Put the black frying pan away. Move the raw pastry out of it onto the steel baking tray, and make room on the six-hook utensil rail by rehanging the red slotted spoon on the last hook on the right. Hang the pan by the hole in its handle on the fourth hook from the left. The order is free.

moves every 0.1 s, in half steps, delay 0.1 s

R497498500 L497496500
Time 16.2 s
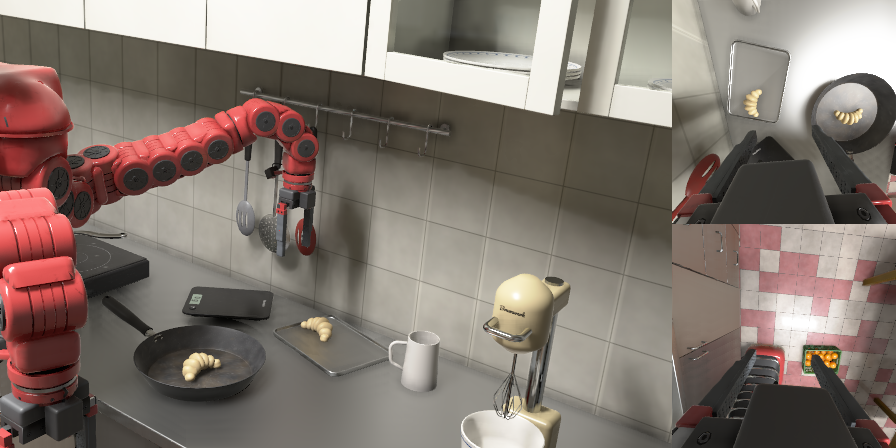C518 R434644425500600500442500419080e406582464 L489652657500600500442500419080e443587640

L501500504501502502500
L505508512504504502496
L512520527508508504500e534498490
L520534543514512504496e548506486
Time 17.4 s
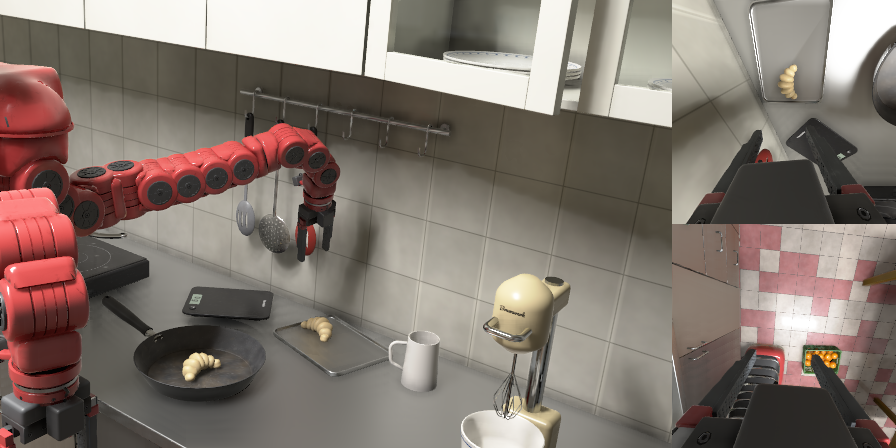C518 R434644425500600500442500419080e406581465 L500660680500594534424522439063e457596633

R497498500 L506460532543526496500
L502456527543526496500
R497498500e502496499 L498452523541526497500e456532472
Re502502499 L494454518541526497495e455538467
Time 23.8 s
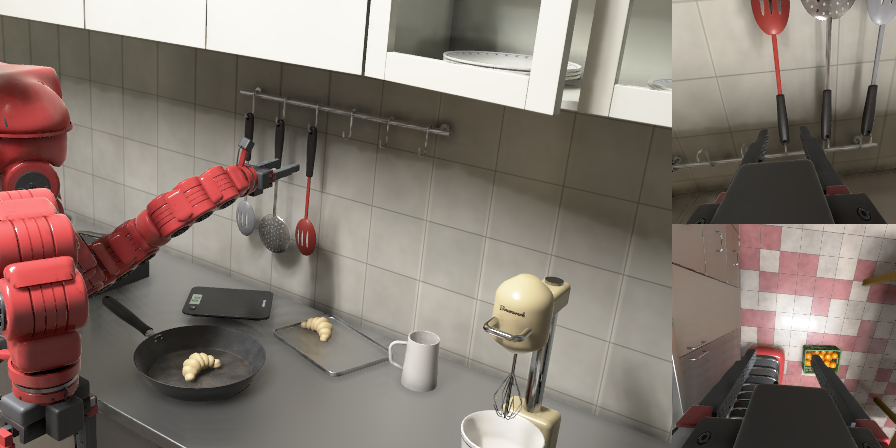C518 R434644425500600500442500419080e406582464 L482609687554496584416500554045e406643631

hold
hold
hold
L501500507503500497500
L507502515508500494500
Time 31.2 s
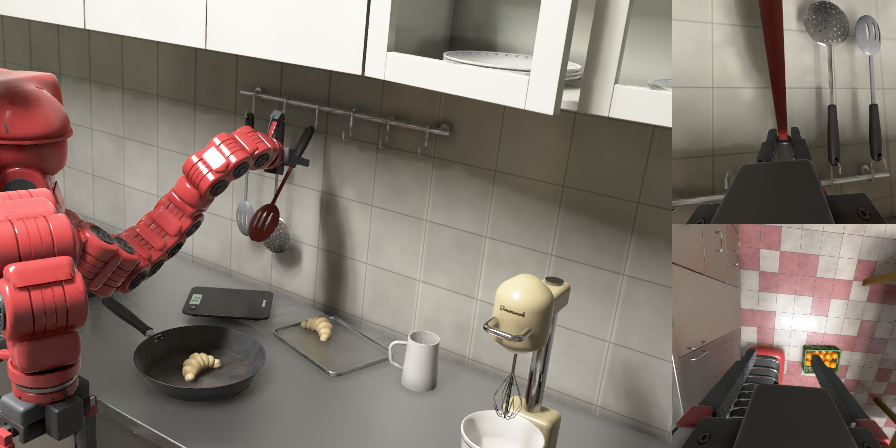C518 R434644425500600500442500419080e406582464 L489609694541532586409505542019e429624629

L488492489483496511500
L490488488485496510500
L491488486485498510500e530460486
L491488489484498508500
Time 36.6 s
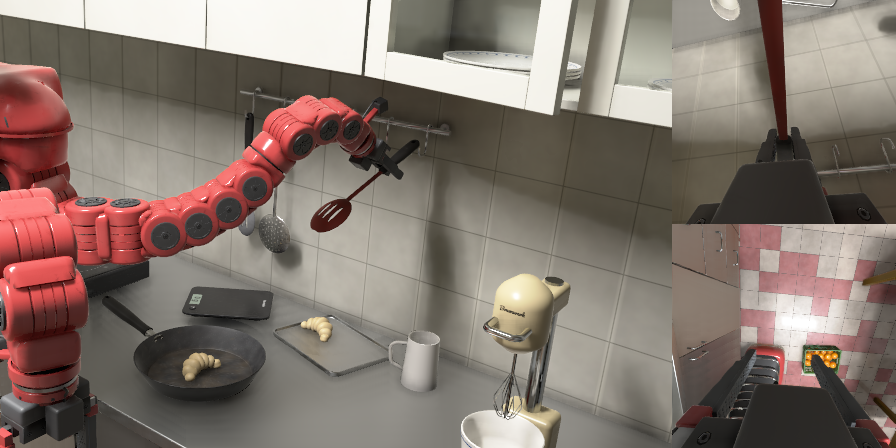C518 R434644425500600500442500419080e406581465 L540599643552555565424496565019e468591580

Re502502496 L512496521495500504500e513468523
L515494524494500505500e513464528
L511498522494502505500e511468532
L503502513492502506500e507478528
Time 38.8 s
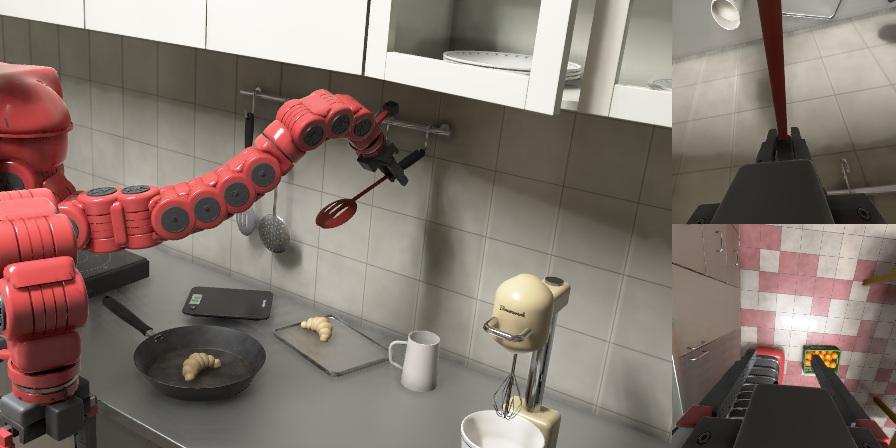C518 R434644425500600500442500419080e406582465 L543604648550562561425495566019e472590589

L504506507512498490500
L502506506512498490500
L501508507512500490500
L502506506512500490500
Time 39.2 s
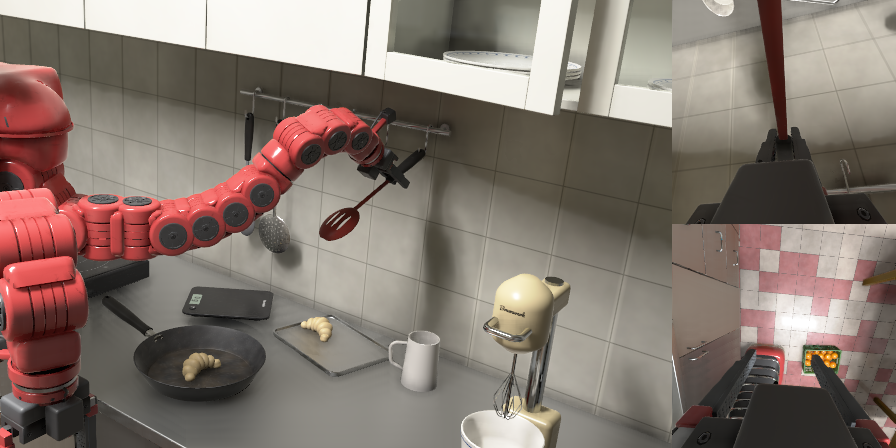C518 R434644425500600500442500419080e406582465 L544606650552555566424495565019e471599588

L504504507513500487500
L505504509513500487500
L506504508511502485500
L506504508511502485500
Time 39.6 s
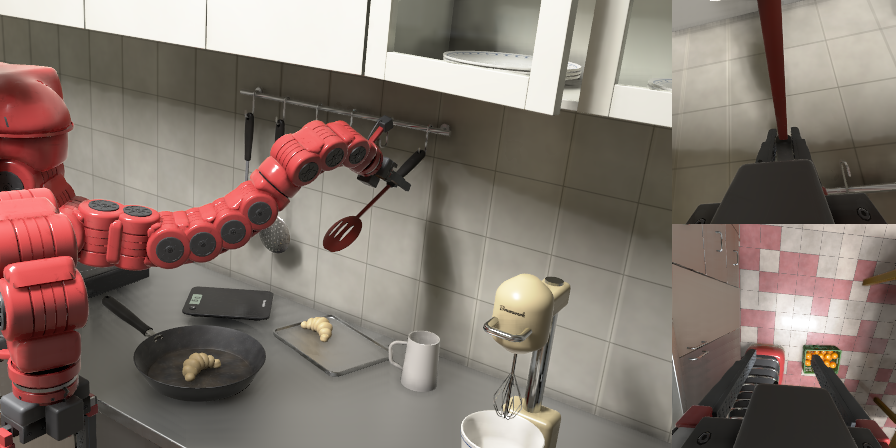C518 R434644425500600500442500419080e406582465 L545607651555547569424496564019e471605589

L505504509511502485500
L505502509510502484500
L506502508512502483500
L506502508510502484500
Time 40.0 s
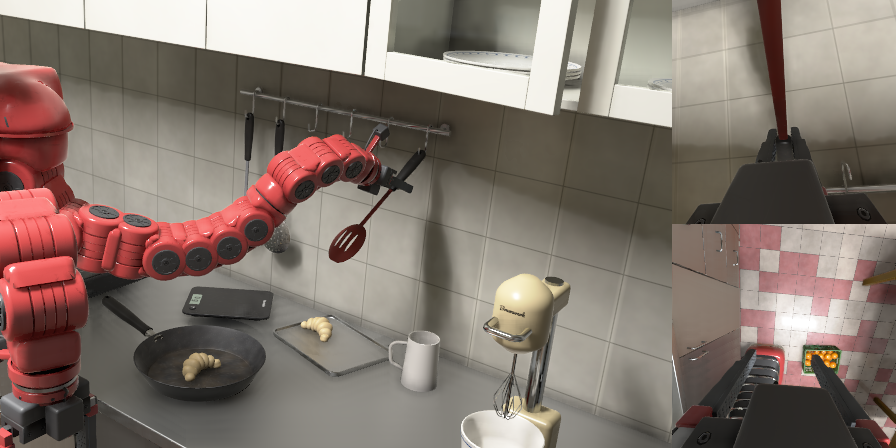C518 R434644425500600500442500419080e406582465 L547609652560538571424498565019e469613590

L505502509511502485500
L506500508511502485500
L508500509511502485500
L508500509511502485500
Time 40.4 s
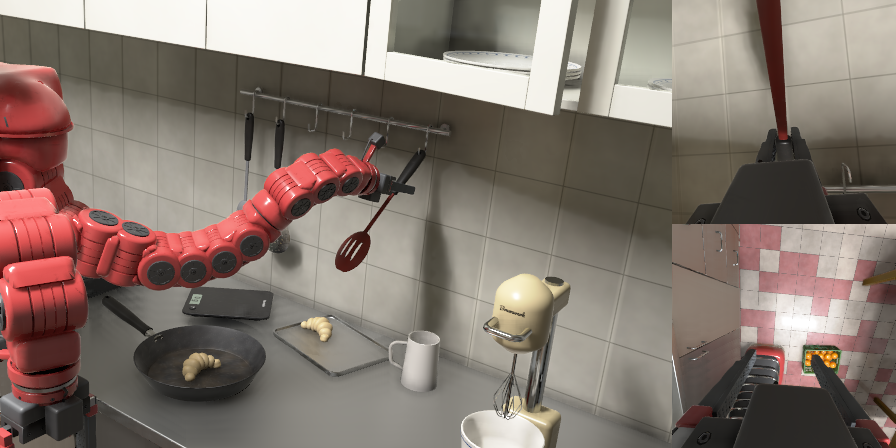C518 R434644425500600500442500419080e406582465 L548610653564527572425500566019e467622591

L508500509510504484500
L508500509510504484500
L506500511510504484500
L506498511510502487500
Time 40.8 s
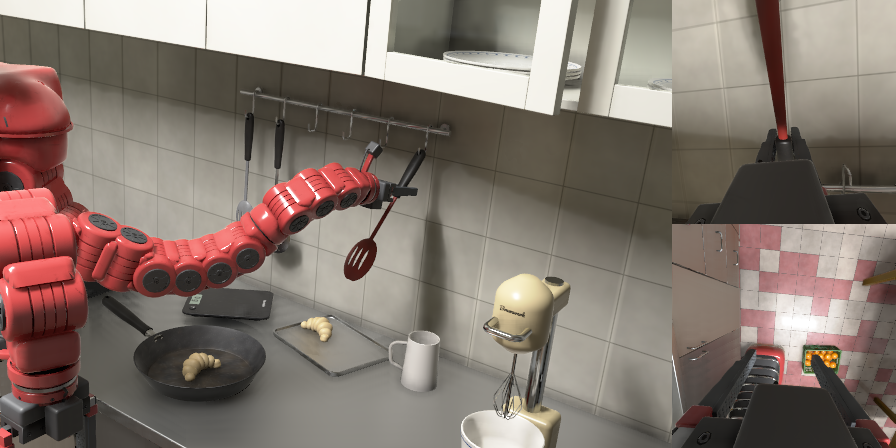C518 R434644425500600500442500419080e406582465 L550611655566518573426503567019e465627592

L506498511510502487500
L506496511510502487500
L507496512510502487500
L507496512510502487500
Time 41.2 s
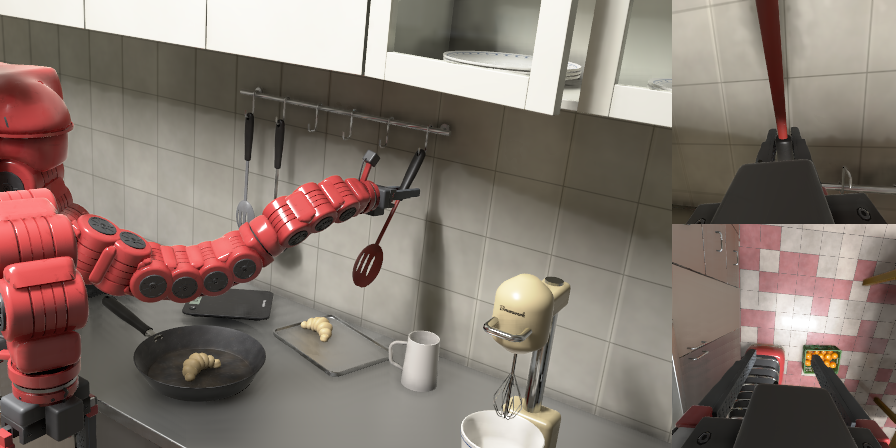C518 R434644425500600500442500419080e406582465 L552611656568508573427504568019e464632593

L507496512510502487500
L507494512510502487500
L505494512510502487500
L505492512510504487500
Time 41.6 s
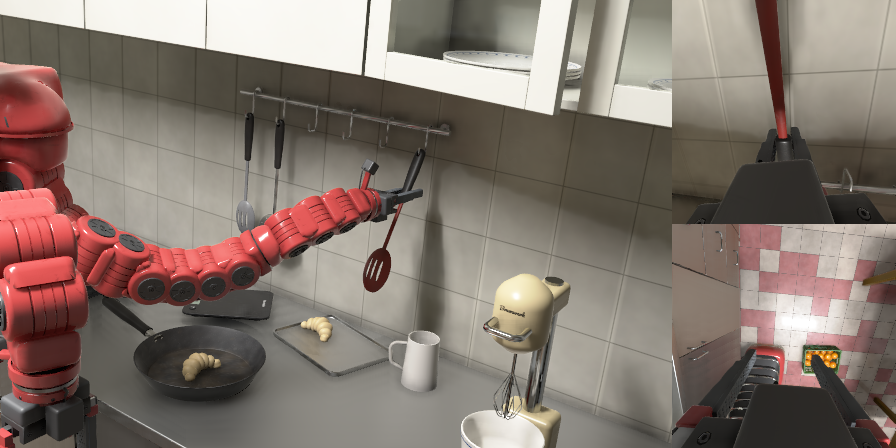C518 R434644425500600500442500419080e406582465 L554612658569496572428506569019e463636595

L505492512508504485500
L506492513508502485500
L506492513507502486500
L506494513507504489500
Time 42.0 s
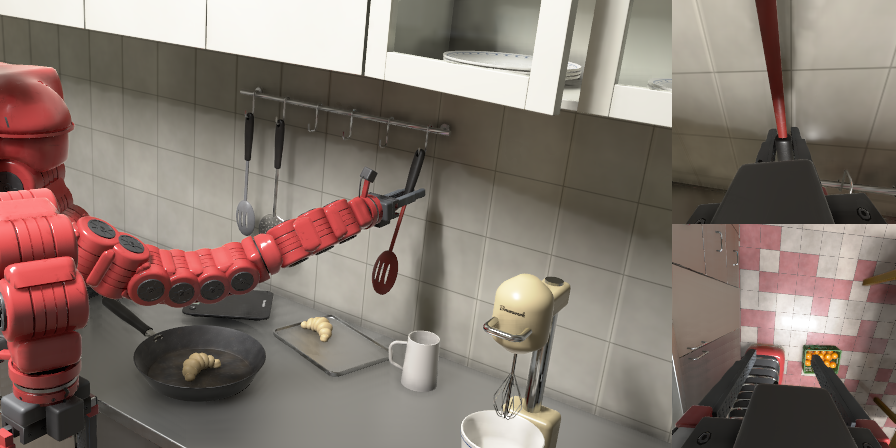C518 R434644425500600500442500419080e406582465 L555612659570486570430507571019e463639596

L506494513505504493500
L506496513505504496500
L507494512503504497500
L507496512502506496500
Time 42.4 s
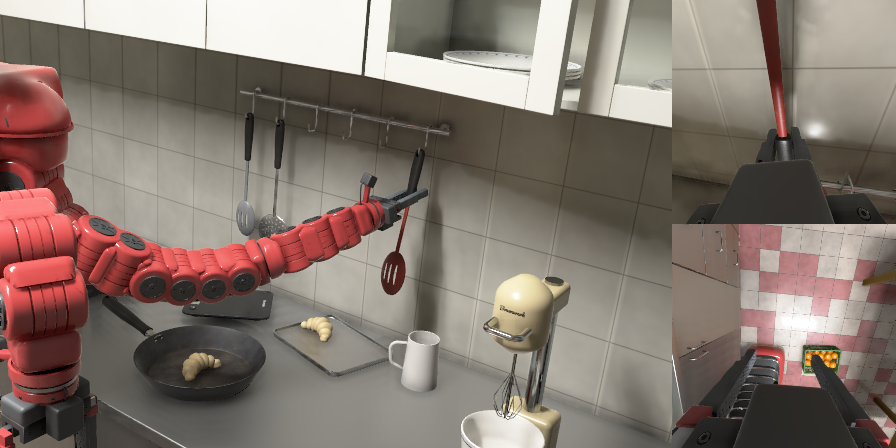C518 R434644425500600500442500419080e406582465 L557612661571481568432506573019e464640598

L506496511502506496500
L506496513503506497500
L505496512
L506498513502504499500
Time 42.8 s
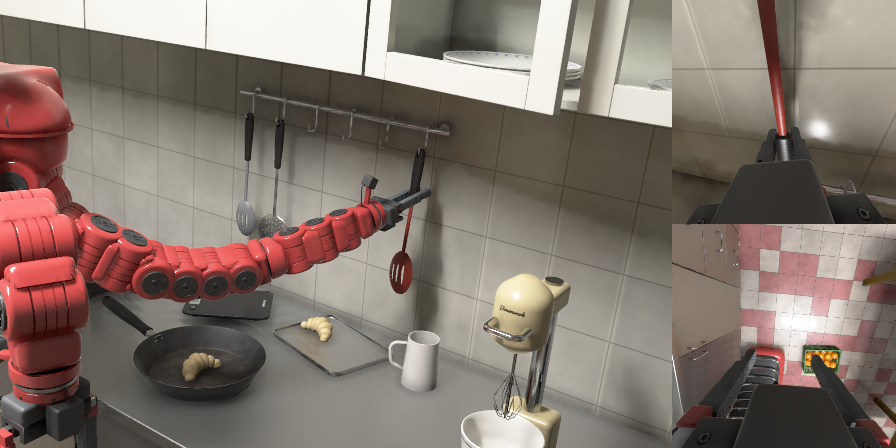C518 R434644425500600500442500419080e406582465 L559612663573478565435506576019e464640600

L506498511502504499500
L506498511503506497500
L506498508502506499500
L505498512503506500500
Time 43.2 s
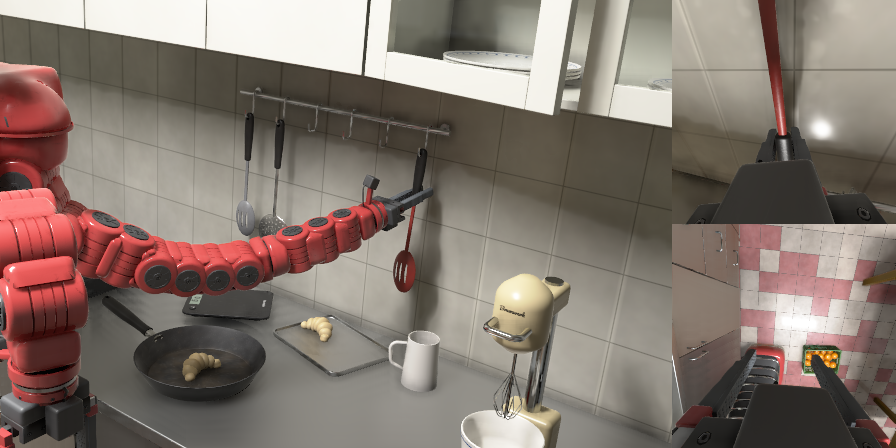C518 R434644425500600500442500419080e406582465 L561612664574477563436506577019e465639602

L505498509503506500500
L505500509503506500525
L504500505501504502500
hold
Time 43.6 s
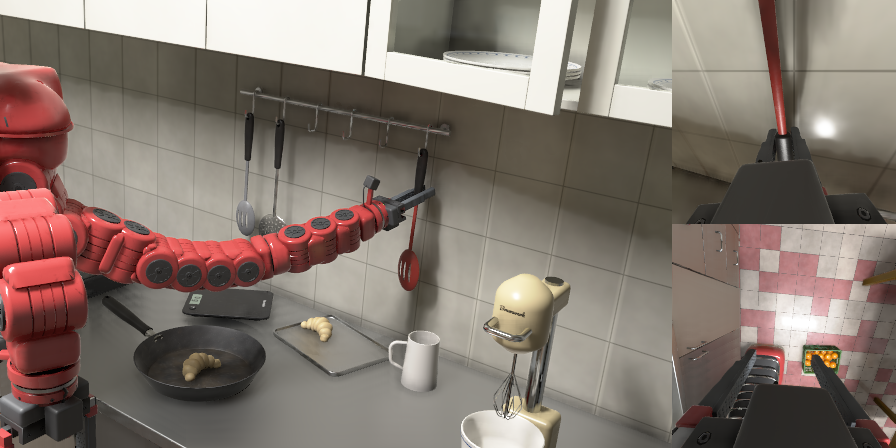C518 R434644425500600500442500419080e406582465 L562612666576475560439504579019e465639605

hold
hold
hold
hold
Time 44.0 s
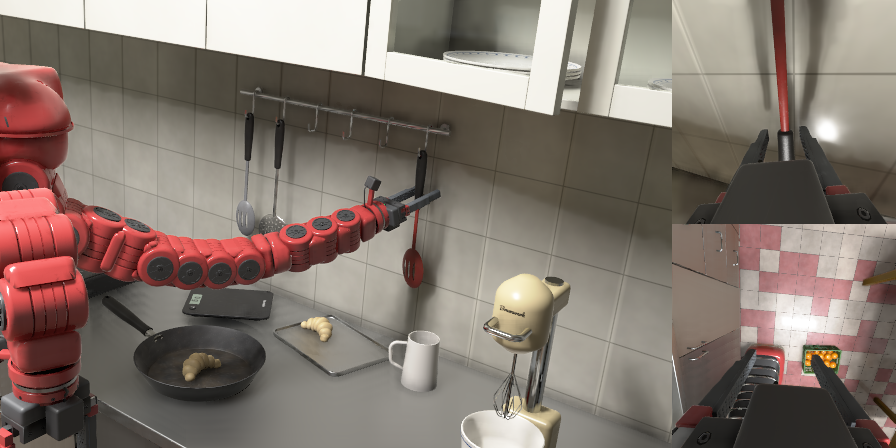C518 R434644425500600500442500419080e406582465 L563613666576476560439504579044e465639606

hold
hold
hold
hold
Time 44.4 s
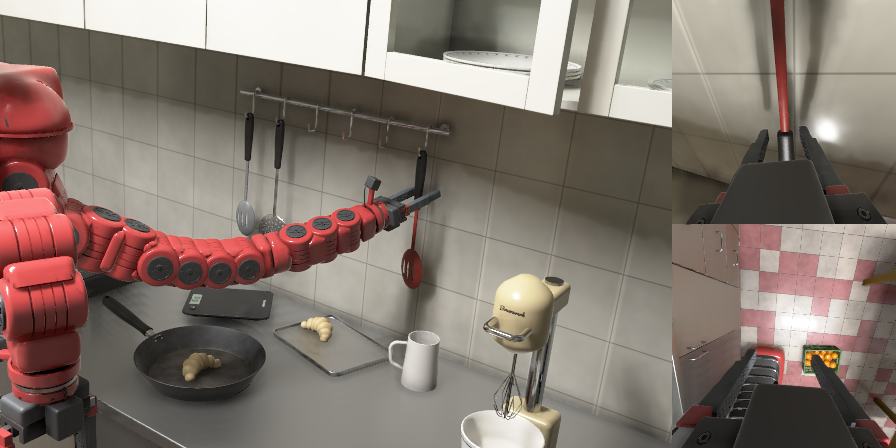C518 R434644425500600500442500419080e406582465 L563613666577476560439504579044e465638606

L493494498
hold
L493494498
hold
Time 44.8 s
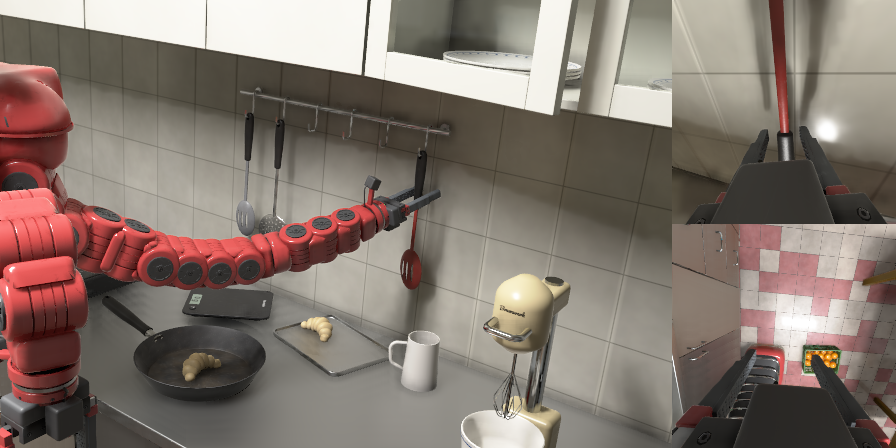C518 R434644425500600500442500419080e406582465 L563613666577476560439504579044e465638606

hold
hold
L485498492
L473504483
L455512470
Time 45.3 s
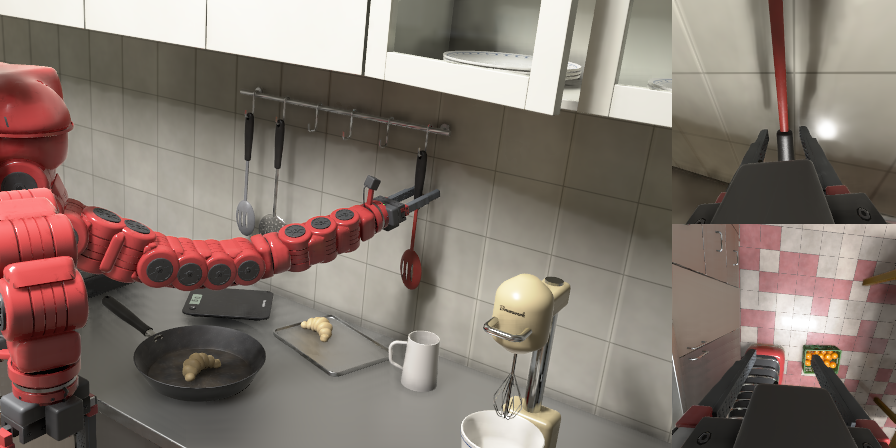C518 R434644425500600500442500419080e406582465 L562613666576476560439504579044e465639606

L437516456499498498500
L422518450494496492500
L417526450484492487500
L426532467475486479500
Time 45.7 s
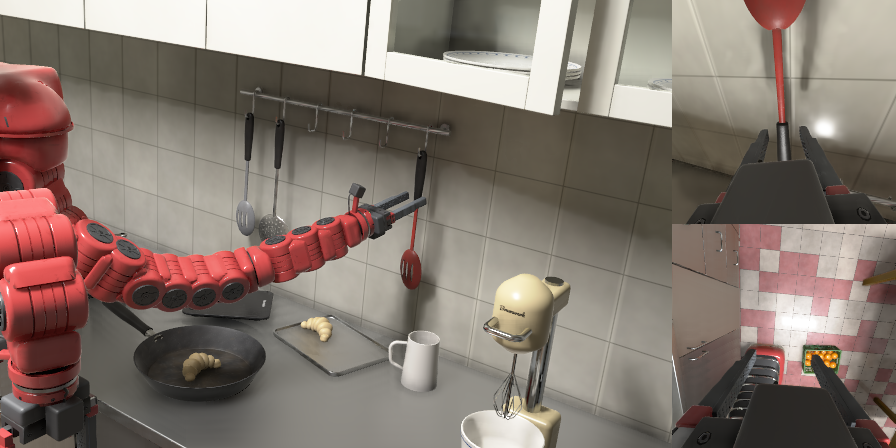C518 R434644425500600500442500419080e406582465 L551617659575476562438508578044e455648601

L440540487468482474497
L451542507465478470500
L456538513463478468500
L457538514460478468500
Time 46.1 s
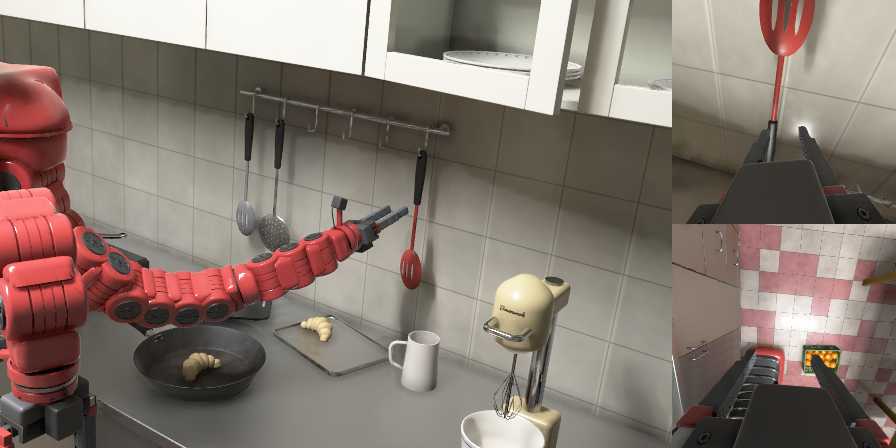C518 R434644425500600500442500419080e406582465 L543624658565478572434531569041e453655596

L456538516462478469500
L456538513462478469500
L459540513462478469500
L461540512462476469497
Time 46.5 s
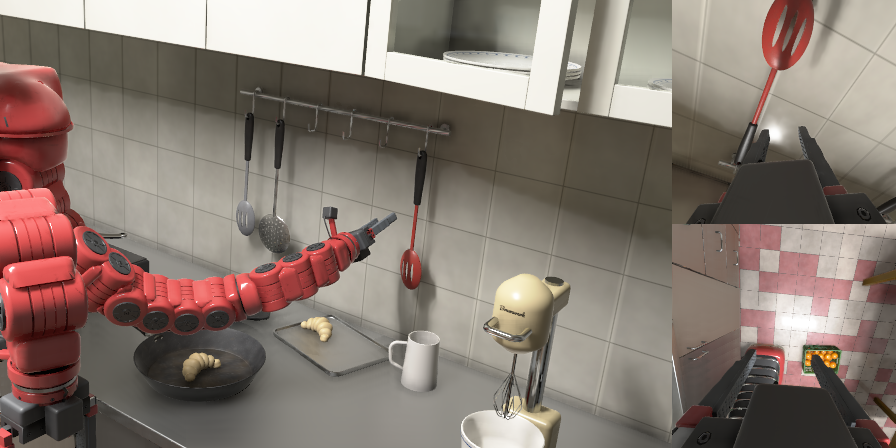C518 R434644425500600500442500419080e406582465 L537631660553485583434555552041e454656591

L462542511462478469500
L459542510462478469500
L461544509462478469500
L459544510463478471500
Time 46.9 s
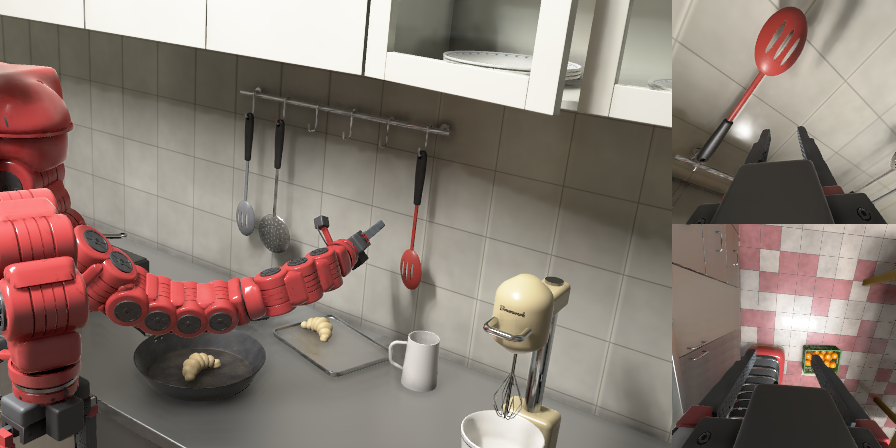C518 R434644425500600500442500419080e406582465 L532638662543494590440572534038e456656588

L462544511463478471500
L461546509461478472500
L462546508460480471497
L462544508462478469500
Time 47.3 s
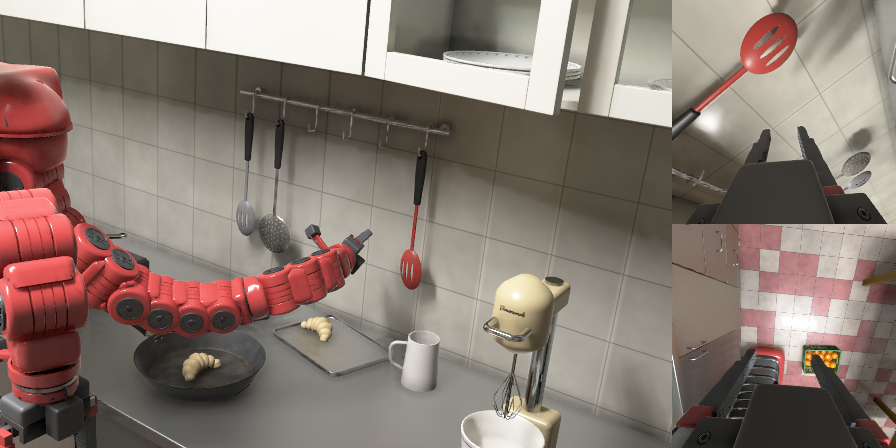C518 R434644425500600500442500419080e406582465 L527645663532507594450586511038e458654585

L462544508462478469500
L464544507463478471500
L464544507463480471500
L464544507463480471500
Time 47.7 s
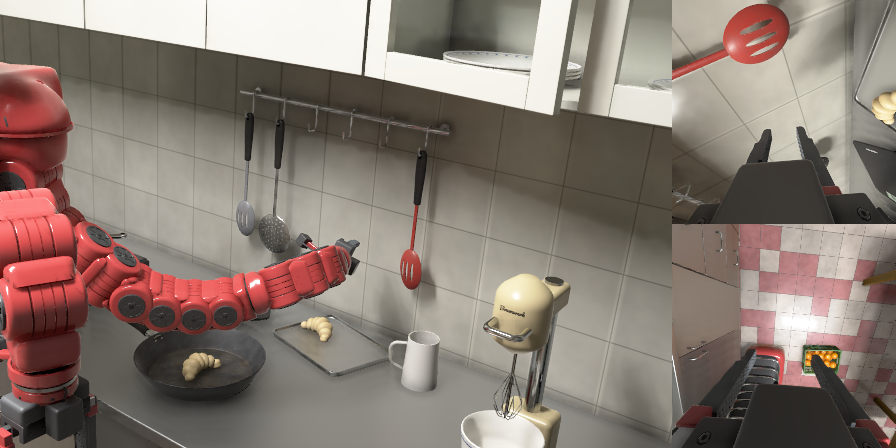C518 R434644425500600500442500419080e406582465 L521653665523522595465593487035e459653585

L465544505462480469497
L464546507461478472500
L465544505461480472500
L465544505461480472500
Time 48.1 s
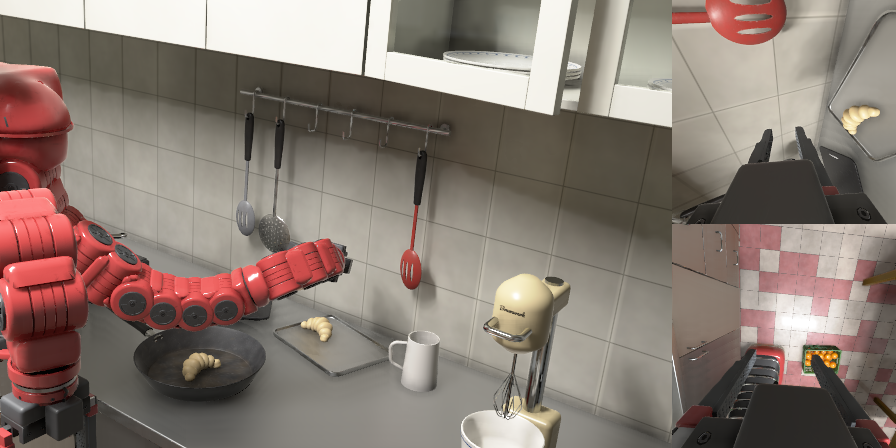C518 R434644425500600500442500419080e406582465 L515662666518540590486591462032e459651588

L466544502462480469500
L467544504462480469500
L466546502462478469497
L467546504461478472500
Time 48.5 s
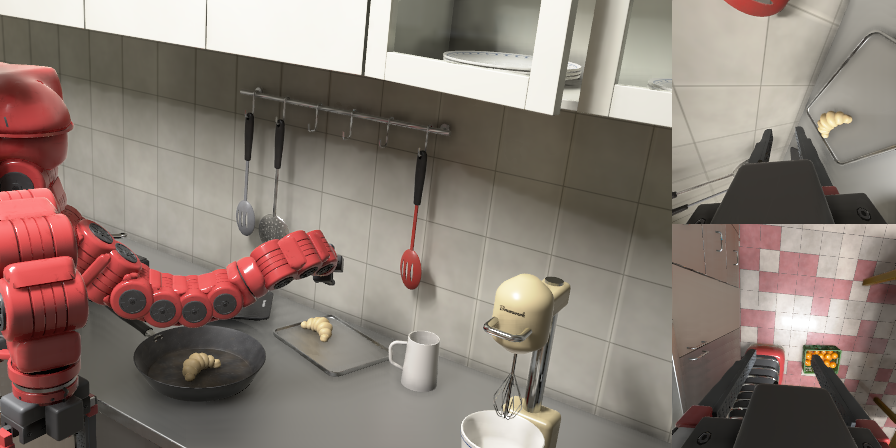C518 R434644425500600500442500419080e406582465 L511669667516554583503584445032e457650591

L468544503463480471500
L468544503463480471500
L467546501460480471500
L468544503460480471500
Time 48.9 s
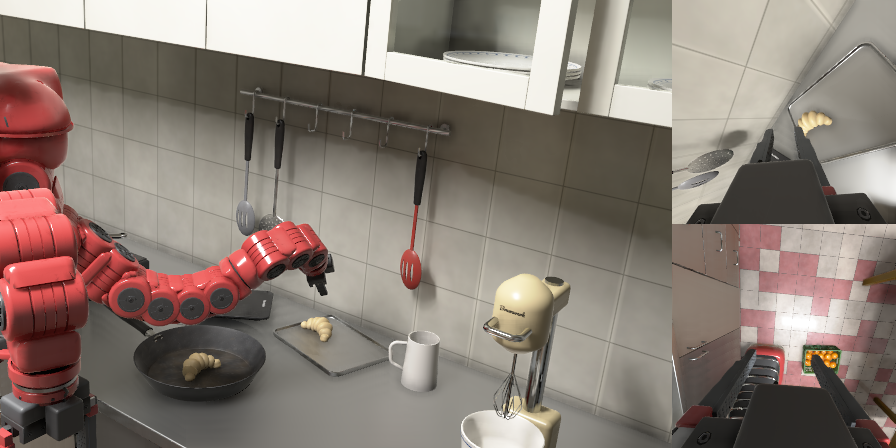C518 R434644425500600500442500419080e406582465 L505677667518569570525566429029e453651597

L471540503462480469497
L472540500463480471500e475506529
L470542501463480471500e472508529
L470542499462480469500
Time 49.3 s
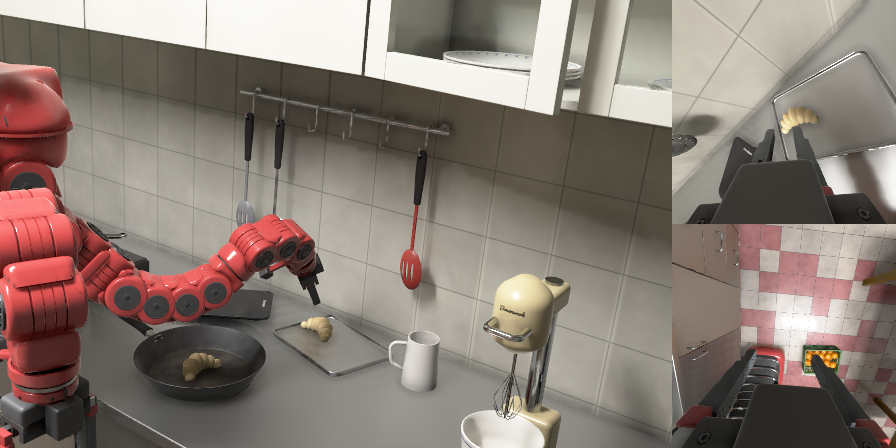C518 R434644425500600500442500419080e406582465 L501685667523579557543545421026e449652603

L470540501462480469500
L470540501463480471500
L471538503464480472497
L474534500467482476500
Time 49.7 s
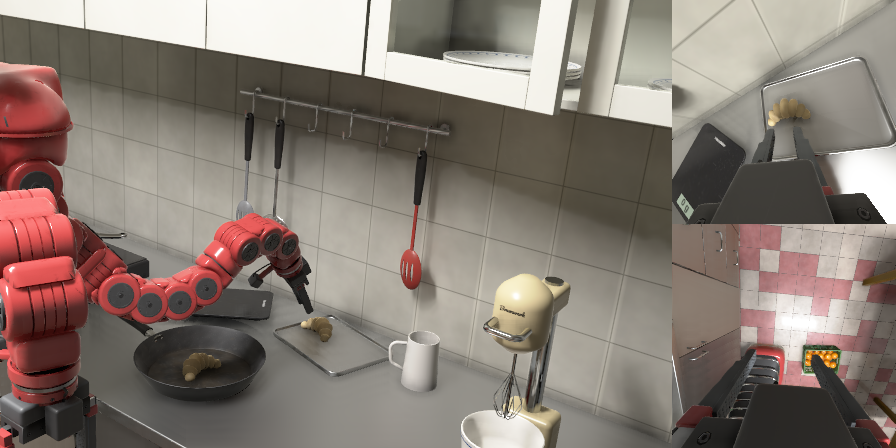C518 R434644425500600500442500419080e406582465 L497692668531585543557520420026e443654608

L477528501471486477500
L483520498478490482500
L487514500484492487500
hold
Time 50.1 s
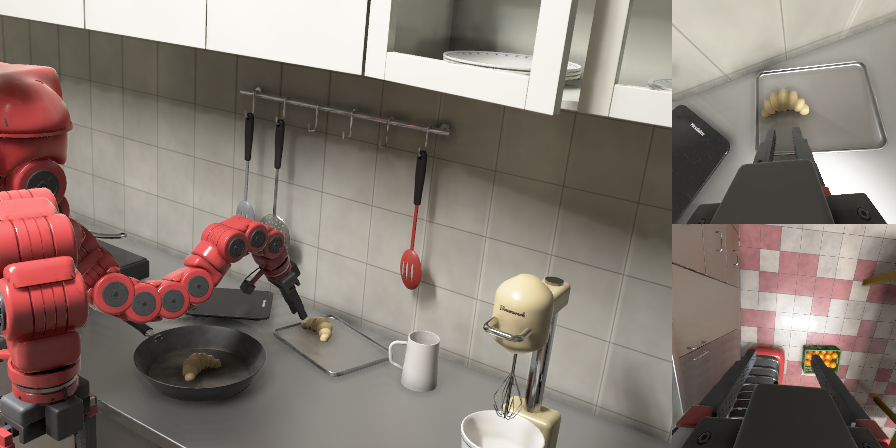C518 R434644425500600500442500419080e406582465 L494696668537586534564504423023e439656611

hold
hold
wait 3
L498498501
hold
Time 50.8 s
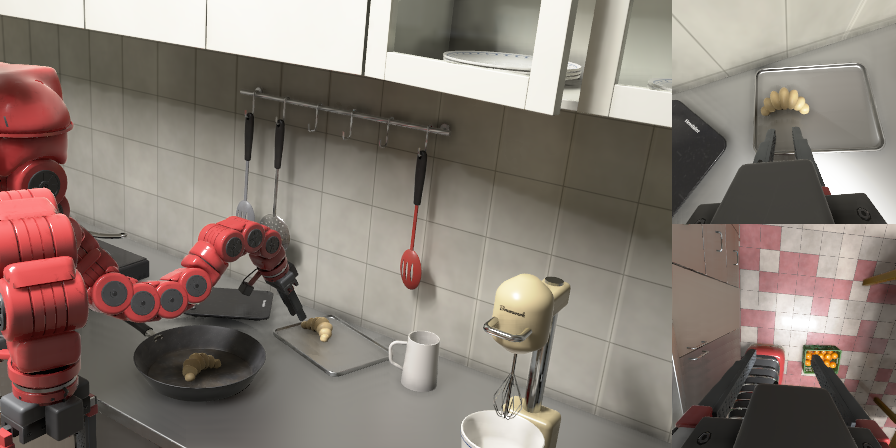C518 R434644425500600500442500419080e406582465 L494696668538587533565500424023e437656612

hold
hold
L501510502
L507522505
L513542510
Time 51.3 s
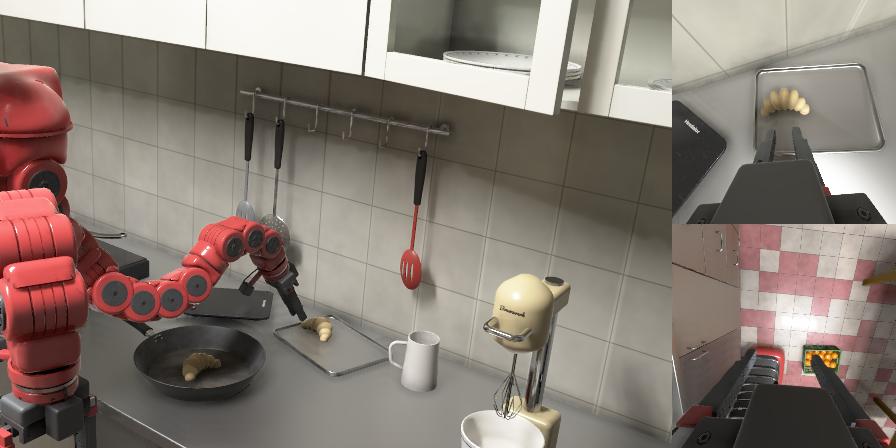C518 R434644425500600500442500419080e406582465 L494697668538587533565500424023e437657612

L517556514
L521556519
L524548519
L526532522
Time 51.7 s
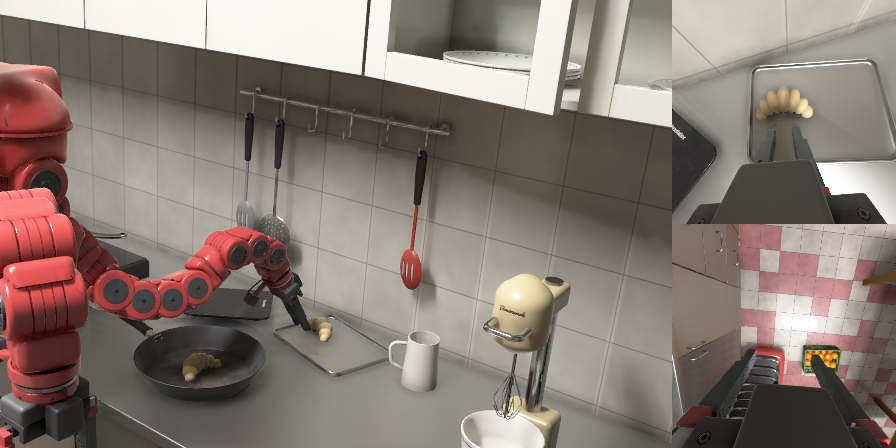C518 R434644425500600500442500419080e406582465 L497705670537587532565500424023e437659614

L526516525
L529504528
L530498530
L529498528
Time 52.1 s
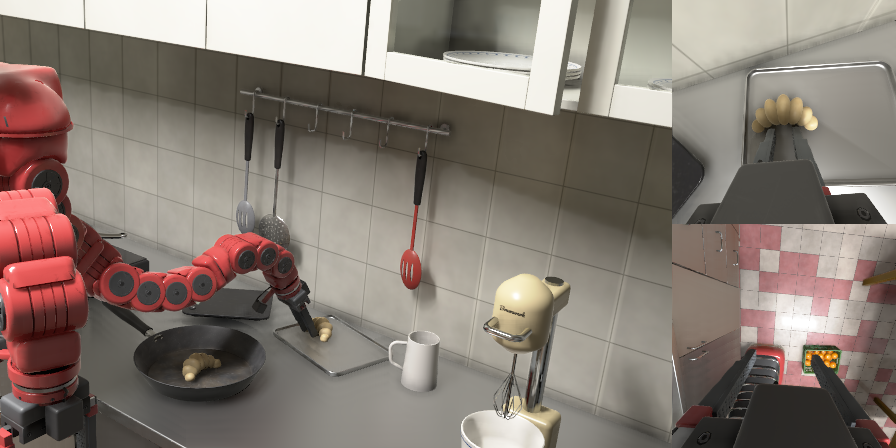C518 R434644425500600500442500419080e406582465 L502709674538587533565500424023e439658619

L529496528
L527494527
L521496522
L509488511
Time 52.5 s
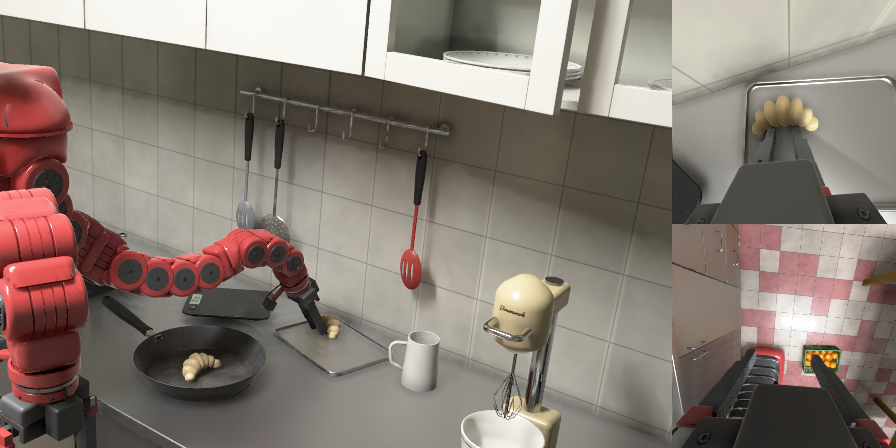C518 R434644425500600500442500419080e406582464 L507710678537587532565500424023e442653626

L492484496
L482482484
L479480481
L485482489
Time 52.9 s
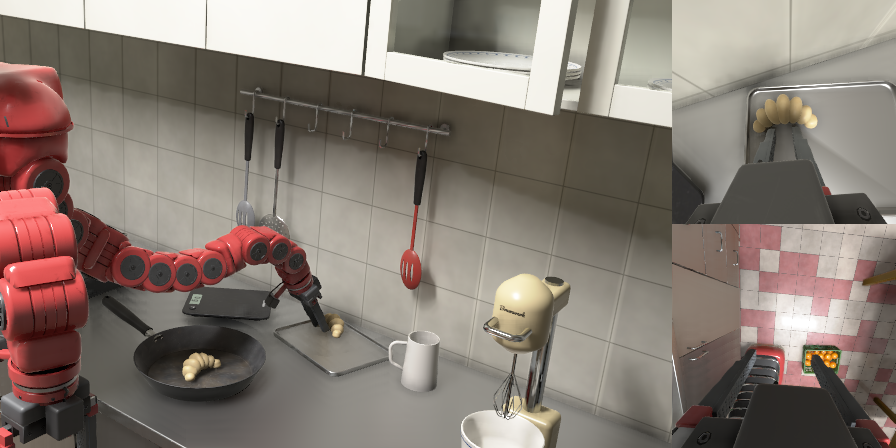C518 R434644425500600500442500419080e406582464 L507708679538587532565500424023e442653625

hold
hold
hold
hold
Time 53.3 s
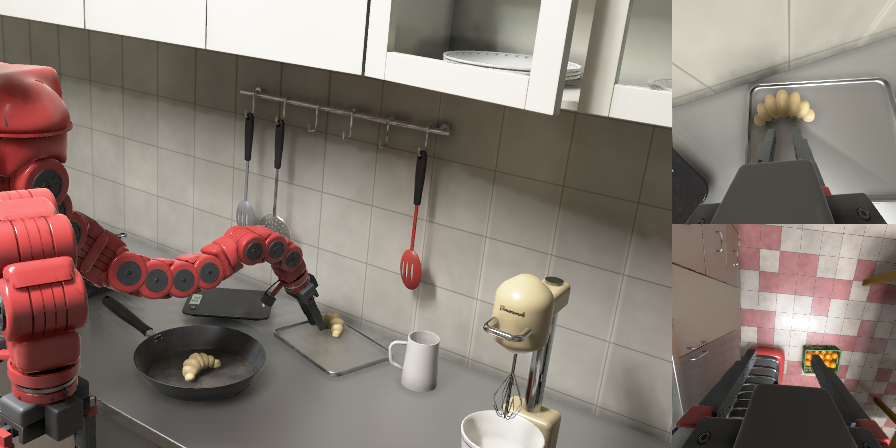C518 R434644425500600500442500419080e406582465 L506707678538587533565500424023e441653624

hold
R496494498 L497492500
R496484498e500484497 L497482500e500480500
R497470500e502470499 L497466500e502468499
R497452500e502454499 L499448498e503452500
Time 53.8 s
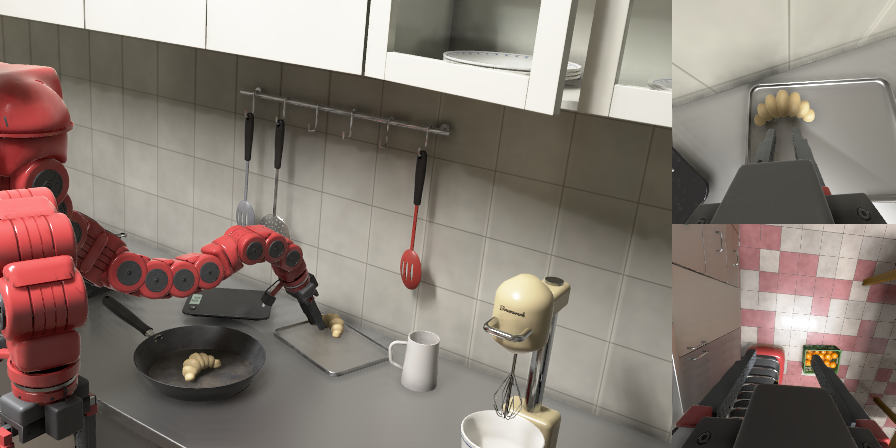C518 R434643425500600500442500419080e406580464 L506706678538587533565500424023e441651624

R496442501e502446499 L499440498e503448500
R497444500e502448499 L499444498e503450500
R497452500e502454499 L497452500e501456502
R497460500e502460499 L497458500e500460500
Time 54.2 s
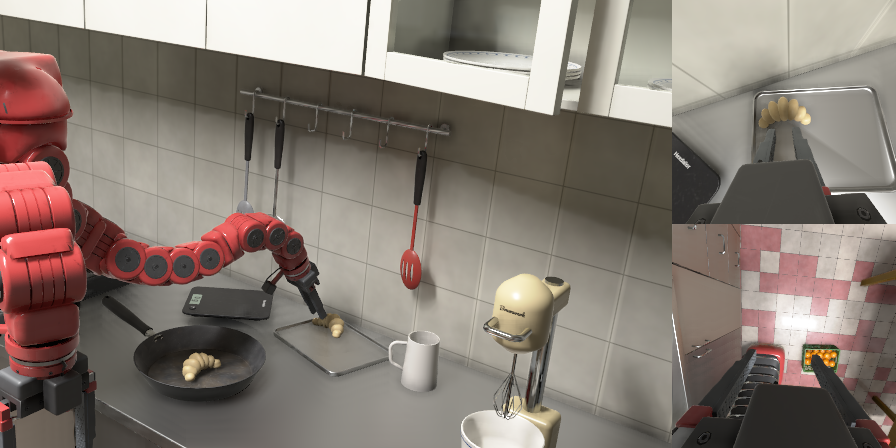C518 R434634425500600500442500419080e406572464 L506697678538587533565500424023e442643624

R496462498e502462499 L497460500e501462502
R496460498e502462499 L497458500e500460500
R496460498e502460499 L497458500e501460502
R496454501e502456499 L497454500e501458502
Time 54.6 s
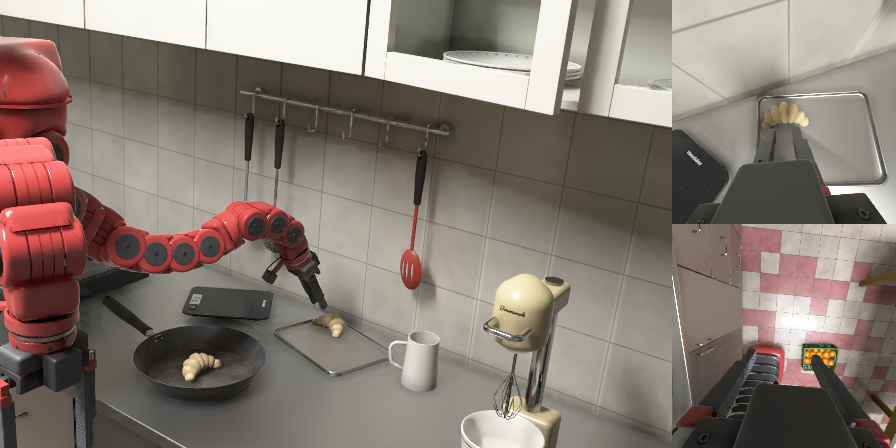C518 R434628425500600500442500419080e406566464 L506691678538587533565500424023e442637624

R496458501e500456500 L497456500e500458500
R496454501e502456499 L497452500e502456499
R497452500e503452497 L497450500e501452502
R497448500e502448499 L497446500e501448502
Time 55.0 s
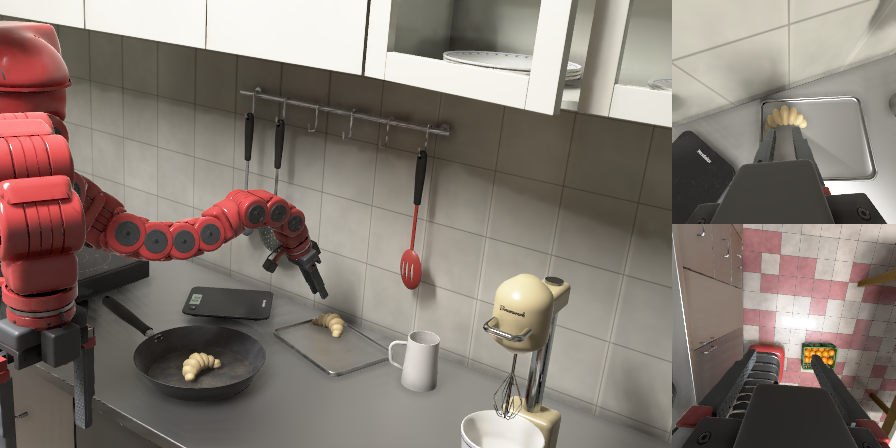C518 R434622425500600500442500419080e406561464 L506685678538587533565500424023e442632624

R497450500e502450499 L497448500e502450499
R497456500e502454499 L497456500e500452500
R497470500e502466499 L497468500e501464502
R497484500 Le500478500
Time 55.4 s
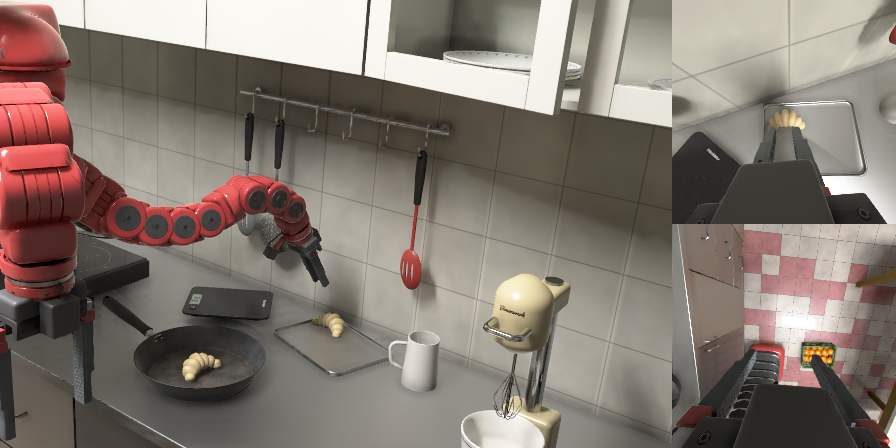C518 R434614425500600500442500419080e406553464 L506677678538587533565500424023e442624624

L496492498
hold
hold
hold
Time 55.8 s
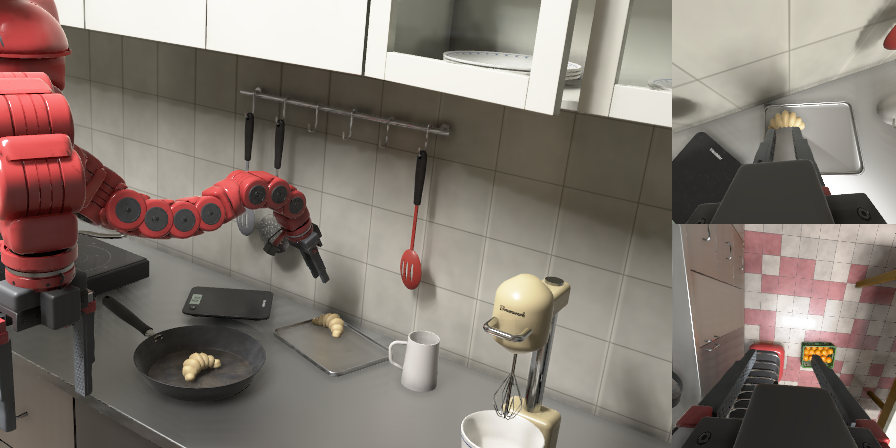C518 R435613425500600500442500419080e406550464 L506675678538587533565500424023e441622624

hold
L489498493500498500503
L480502485500498500506
L463508471500496503500
L450512458501494504505
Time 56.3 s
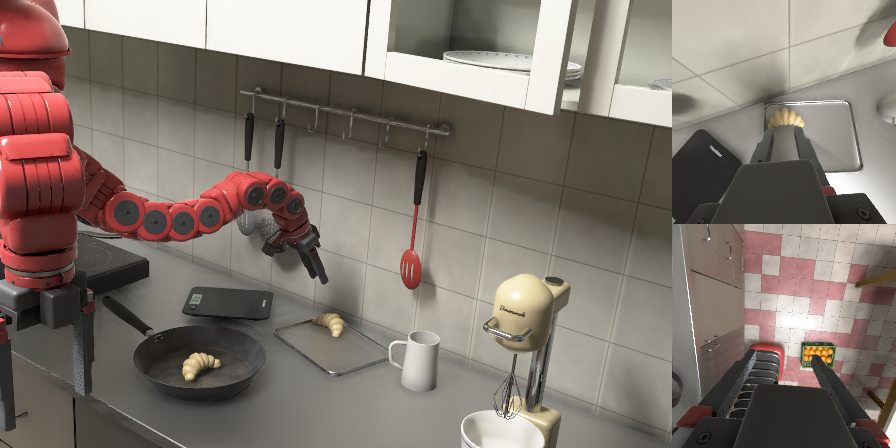C518 R434613425500600500442500419080e406550464 L503676676537587533566500424029e440624621

L432518442504492507500
L419524430503490510506
L409526425505488509500e467554395
L401530418503488510506
